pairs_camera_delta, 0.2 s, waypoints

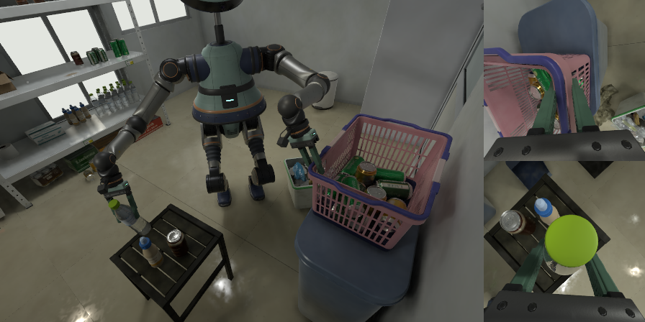R -430 213 857, 22 93 28, -97 23 2, 57. L 242 32 733, 45 85 28, -61 6 79, 21. Camera 1297, -9 -77 -63

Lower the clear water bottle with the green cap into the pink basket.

R: position x=+43 y=-30 z=-2 rotation rx=+5.9 ry=-2.7 rz=-7.1 grip=-5 | L: position x=-7 y=-13 z=+11 rotation rx=+0.3 ry=+2.7 rz=+2.2 grip=-21
